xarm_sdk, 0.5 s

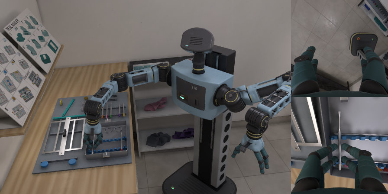R 620 -218 45, 12 -10 -99, -78 60 -16, 8, tips 19 -12 131, 19 12 131, -19 12 131, -19 -12 131. L 252 441 111, 0 0 -100, 0 -100 0, 112, tips 19 66 131, 19 -66 131, -19 -66 131, -19 66 131. Base. Camera 1131 837 980, -55 -66 -51, -74 67 -6
right.set_servo_cartesian([619.8, -217.7, 44.8, -171.1, -0.1, -127.5])
right.set_gripper_position(61)
right.move_thumb(18.6, -12.1, 130.6)
right.move_index(18.6, 12.1, 131.0)
right.move_middle(-18.6, 12.4, 131.0)
right.move_ring(-18.6, -12.3, 131.2)
left.set_servo_cartesian([252.2, 441.2, 110.5, 179.9, 0.1, 0.1])
left.set_gripper_position(850)
left.move_thumb(18.6, 66.1, 131.0)
left.move_index(18.6, -66.1, 131.0)
left.move_middle(-18.6, -66.1, 131.0)
left.move_ring(-18.6, 66.1, 131.0)
base.move(0.0, 0.0, 0.0)

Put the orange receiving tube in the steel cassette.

right.set_servo_cartesian([560.2, -281.6, 90.8, -174.3, 0.0, -127.4])
right.set_gripper_position(99)
right.move_thumb(18.6, -13.9, 130.6)
right.move_index(18.6, 14.3, 131.0)
right.move_middle(-18.6, 14.2, 131.0)
right.move_ring(-18.6, -15.1, 131.2)
left.set_servo_cartesian([252.0, 441.2, 110.6, 179.9, 0.1, 0.1])
base.move(0.0, -0.3, 0.0)
